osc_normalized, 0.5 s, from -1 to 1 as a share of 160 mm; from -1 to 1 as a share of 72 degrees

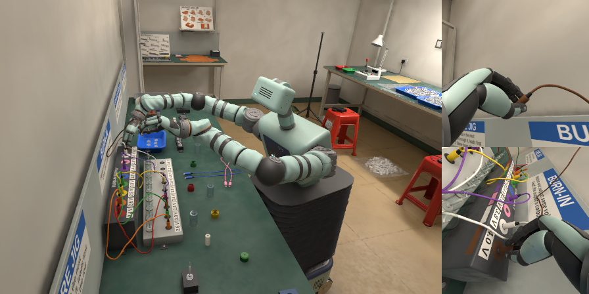R 748 -337 143, 40 -6 -92, 53 83 18, 3, tips 10 30 104, 21 45 106, 6 47 105. L 755 7 352, 89 -31 -33, -44 -43 -79, 7, tips 12 -29 104, 19 -49 105, 5 -49 105. Base. Camera 965 901 747, -44 -78 -45, -88 47 5

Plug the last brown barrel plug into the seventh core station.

[0.011, 0.014, 0.000, -0.050, 0.041, -0.001, 1.00, 0.000, 0.000, 0.000, 0.000, 0.000, 0.000, 0.000, 0.000, 0.000, 0.002, 0.002, -0.001, 0.000, 0.000, 0.000, 1.00, 0.000, 0.000, 0.000, 0.000, 0.000, 0.000, 0.000, 0.000, 0.000, 0.000, 0.000, 0.000]
